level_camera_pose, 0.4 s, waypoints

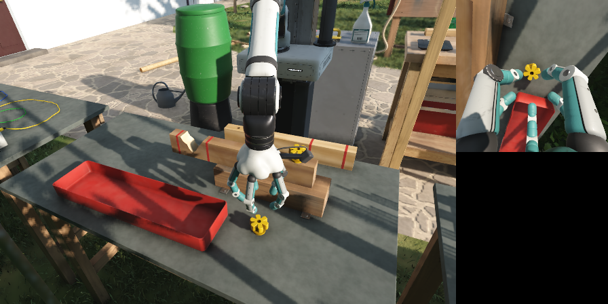R 46 465 492, 0 100 0, -87 0 -49, 63, tips 0 -39 146, 38 -12 147, 23 32 147, -23 32 147, -38 -13 146. Base. Camera 584, -3 56 83, 100 6 0
R512616373500600500413500451063t500500500i500500500m500500500r500500500l500500500 B500500500

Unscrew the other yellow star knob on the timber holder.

R520596381500600500405500532063t500499500
